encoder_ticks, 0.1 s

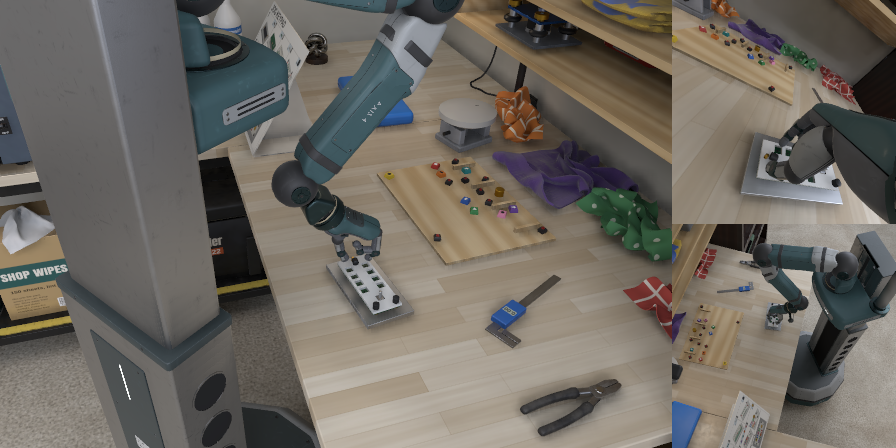R joints 33 92 130 -80 18, 286 -117 47, 14 13 -98, 68 -74 0, 17, tips 16 24 124, 15 69 125, 6 43 75. Torso joints 860. Base. Camera -430 -616 761, 64 49 -59, 62 -79 2
2423,3090,3531,1134,2255,17,16,24,124,15,69,125,6,43,75,860,0,0,2048

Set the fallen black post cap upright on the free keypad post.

2420,3109,3507,1137,2265,17,16,24,124,15,69,125,6,43,75,860,0,0,2048
